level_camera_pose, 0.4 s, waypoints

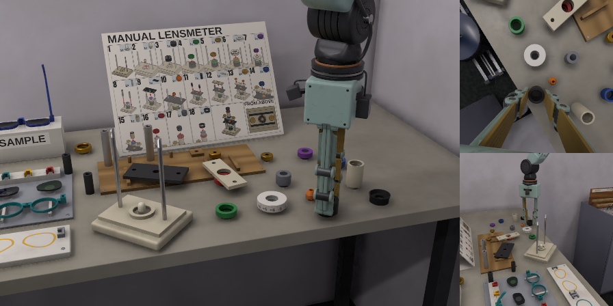R 180 507 893, 0 100 0, 38 0 92, 42. Base. Camera 547, 0 42 91, 100 1 0
R545627473500600500538500592042 B500500500

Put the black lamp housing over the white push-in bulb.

R537619471500600500536500593033
